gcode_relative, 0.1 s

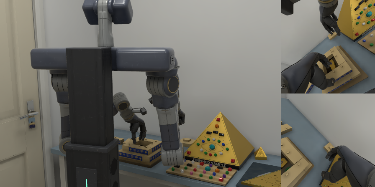R 442 -173 931, 0 0 -100, 100 -1 0, 42, tips 15 18 124, 24 75 125, 6 75 125, -10 41 66, -22 39 59. L 327 -26 910, 1 0 -100, -97 25 -1, 44, tips 15 -17 124, 23 -76 125, 7 -76 126, -10 -41 65, -22 -39 60. Base. Camera -1164 -520 1423, 94 30 -18, 30 -95 -2

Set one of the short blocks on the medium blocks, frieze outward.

T1 G91 G1 X0.0 Y0.0 Z0.0 A0.0 B0.0 C0.0 S42.1
T2 G91 G1 X14.0 Y12.5 Z0.6 A0.0 B0.0 C0.0 S44.2
